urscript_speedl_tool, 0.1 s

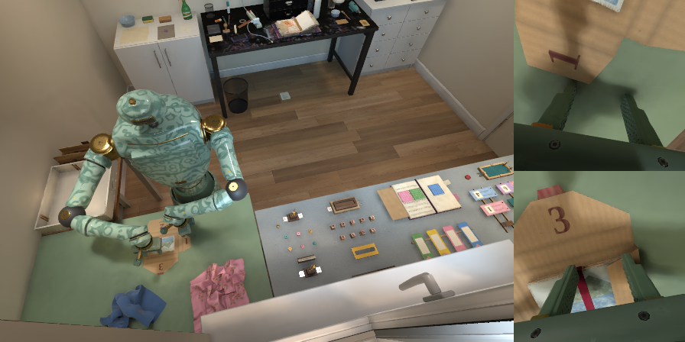R -525 1175 328, -10 99 -6, -98 -11 -16, 54. L -366 1189 444, 11 99 6, -30 -3 95, 56. Base. Camera 1203, -3 84 55, 100 4 0

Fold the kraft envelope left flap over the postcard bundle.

speedl(in_tool([0.000, 0.000, 0.000, 0.00, -0.03, -0.01]), a=5) # right
rq_move(122) # right
speedl(in_tool([-0.001, 0.004, -0.035, 0.00, 0.00, 0.00]), a=5) # left
rq_move(125) # left
set_base([0.000, 0.000, 0.00])
